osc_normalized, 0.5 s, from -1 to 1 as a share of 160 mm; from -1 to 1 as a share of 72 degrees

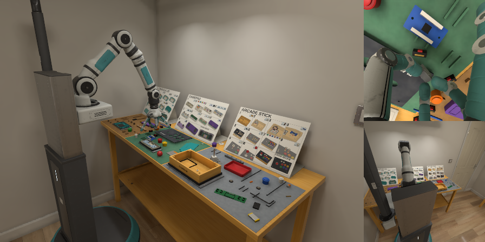R 503 -75 914, 0 0 -100, 46 89 0, 22, tips 0 -19 133, 102 -33 138, 11 16 132, -11 15 132, -102 -33 138. Base. Camera -453 -1251 1465, 69 65 -31, 69 -72 1

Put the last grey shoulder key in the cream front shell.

[-0.461, -0.625, -0.009, 0.001, -0.001, 0.169, 0.92, 0.000, 0.000, 0.000, 0.000, 0.000, 0.000, 0.000, 0.000, 0.000, 0.000, 0.000, 0.000, 0.000, 0.000, 0.000, 0.000, 0.000, 0.000]
